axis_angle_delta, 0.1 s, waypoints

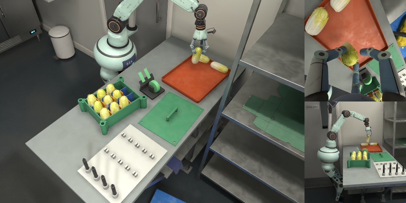R 554 164 212, 18 -4 -98, 33 -94 10, 43, tips 0 -33 146, 19 11 143, -27 19 147. Base. Camera 1125 -1049 1152, -42 53 -74, 78 63 1

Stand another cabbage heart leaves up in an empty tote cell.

position: -3.3 -6.1 2.4; rotation: -0.17 0.01 -0.99 1.8; gripper: 2.8; thumb: 0.0 0.8 -0.2; index: 0.1 0.0 0.0; middle: 0.8 -1.2 -0.4
base: 0.0 0.0 0.0
